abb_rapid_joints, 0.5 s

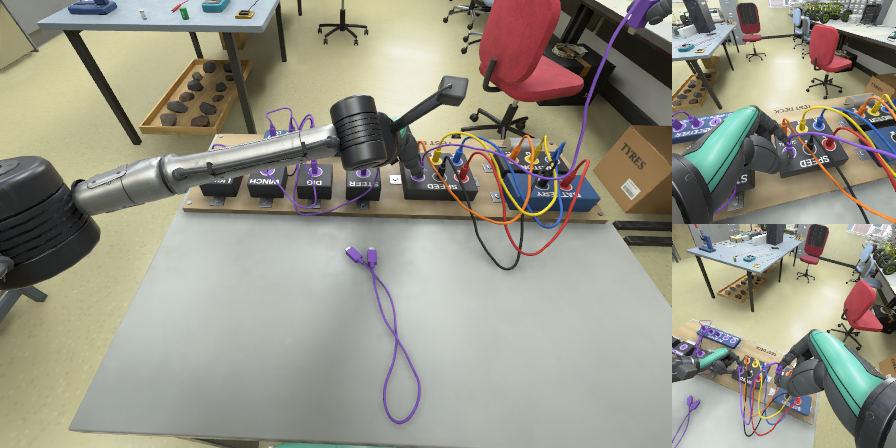R joints 100 77 -53 101 101 -81 37, 507 -303 313, 0 46 -89, 100 0 -1, 2, tips 13 35 125, 15 59 126, 7 45 65, -10 42 58, -22 41 53. L joints 84 19 -82 97 34 -60 101, 566 -138 64, 9 -56 -82, -100 -7 -6, 2, tips 13 -35 124, 18 -58 126, 7 -45 63, -10 -43 56, -22 -41 51. Torso joints 197. Base. Head 0 40. Camera 162 0 398, 64 0 -77, 0 -100 0
T_ROB_R: MoveAbsJ [99.8,76.5,-53.3,101.0,100.9,-80.8,37.3], vmax, fine, tool0;
T_ROB_R: g_MoveTo 1.8;
T_ROB_R: Set_thumb [13.4,35.1,124.8];
T_ROB_R: Set_index [15.5,59.1,126.5];
T_ROB_R: Set_middle [6.7,44.7,65.3];
T_ROB_R: Set_ring [-9.8,41.9,58.1];
T_ROB_R: Set_little [-21.7,41.3,52.8];
T_ROB_L: MoveAbsJ [83.6,18.7,-81.6,96.6,34.2,-59.6,100.9], vmax, fine, tool0;
T_ROB_L: g_MoveTo 1.6;
T_ROB_L: Set_thumb [13.4,-35.1,124.3];
T_ROB_L: Set_index [17.6,-58.1,126.1];
T_ROB_L: Set_middle [6.5,-45.2,63.2];
T_ROB_L: Set_ring [-10.2,-43.3,56.4];
T_ROB_L: Set_little [-21.5,-41.4,51.2];
Set_torso [196.7];
Set_base [0.0,0.0,0.0];
Set_head [0.0,39.9];

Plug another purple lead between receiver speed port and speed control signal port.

T_ROB_R: MoveAbsJ [99.8,76.4,-53.3,100.8,100.9,-80.8,37.2], vmax, fine, tool0;
T_ROB_R: g_MoveTo 0.0;
T_ROB_R: Set_thumb [14.5,44.9,121.9];
T_ROB_R: Set_index [16.8,49.1,123.4];
T_ROB_R: Set_middle [6.6,44.8,64.6];
T_ROB_R: Set_ring [-9.9,41.9,58.0];
T_ROB_R: Set_little [-21.0,41.3,52.0];
T_ROB_L: MoveAbsJ [83.1,18.1,-81.7,96.5,32.4,-61.2,103.1], vmax, fine, tool0;
T_ROB_L: g_MoveTo 0.0;
T_ROB_L: Set_thumb [14.8,-50.4,119.2];
T_ROB_L: Set_index [18.4,-43.0,120.3];
T_ROB_L: Set_middle [6.5,-45.2,63.1];
T_ROB_L: Set_ring [-10.3,-43.5,56.1];
T_ROB_L: Set_little [-21.1,-41.4,51.2];
Set_base [-0.2,0.2,0.0];
Set_head [0.2,39.8];
